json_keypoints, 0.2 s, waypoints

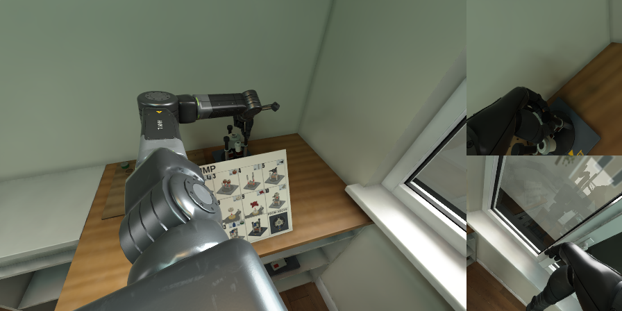R 441 -211 1308, 0 0 -100, 100 0 0, 96, tips 15 -12 123, 21 106 124, 4 106 125, -13 107 122, -28 104 102. L 373 691 1008, -1 0 -100, -29 -96 0, 16, tips 21 -30 124, 23 -64 125, 5 -59 125, -10 -41 60, -21 -40 54. Base. Head 65 41. Camera 26 79 1483, 32 69 -65, 91 -42 0
{"right": {"points": [441.2, -210.4, 1428.5, 383.2, -210.6, 1308.5, 499.2, -210.6, 1308.4], "thumb": [15.0, -12.0, 123.1], "index": [21.1, 105.6, 124.2], "middle": [4.0, 106.3, 125.3], "ring": [-12.5, 106.7, 121.6], "little": [-28.1, 104.4, 102.2]}, "left": {"points": [374.5, 691.4, 1127.5, 368.2, 673.8, 1007.6, 378.8, 708.5, 1007.5], "thumb": [20.8, -30.2, 124.1], "index": [23.5, -63.6, 125.3], "middle": [5.2, -59.4, 124.7], "ring": [-10.0, -40.6, 60.1], "little": [-21.3, -40.0, 54.1]}, "base": [0.0, 0.0, 0.000], "head": [1.136, 0.712]}

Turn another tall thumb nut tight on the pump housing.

{"right": {"points": [441.1, -210.2, 1428.6, 383.0, -210.4, 1308.7, 499.0, -210.5, 1308.5]}, "left": {"points": [374.0, 691.8, 1128.3, 368.6, 682.4, 1008.4, 379.1, 699.8, 1008.3], "thumb": [15.8, -59.2, 112.1], "index": [21.7, -48.2, 119.3], "middle": [5.2, -47.4, 118.7], "ring": [-10.0, -41.6, 57.1], "little": [-21.3, -41.0, 52.1]}, "base": [-0.1, -0.2, 0.000]}
